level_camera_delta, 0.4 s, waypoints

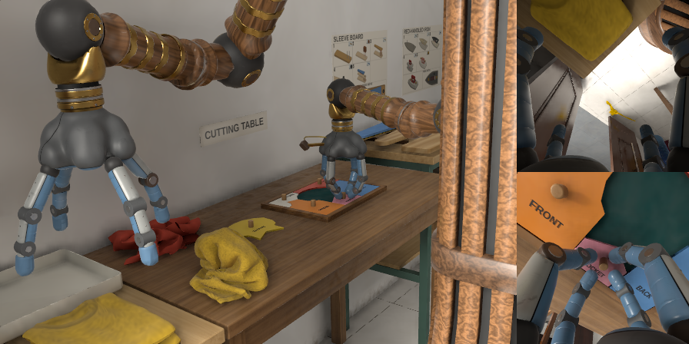R 218 478 1504, 0 100 0, 67 0 74, 30, tips 0 -25 178, 25 0 178, 0 25 178, -25 0 178. L -240 273 718, 0 100 0, 66 0 75, 195, tips 0 110 179, 110 0 179, 0 -110 179, -110 0 179. Base. Camera 514, -2 26 97, 100 6 0

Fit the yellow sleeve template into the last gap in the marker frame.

R500494500500498500503t500499500i501500500m500501500r499500500 L500500500 B500500500
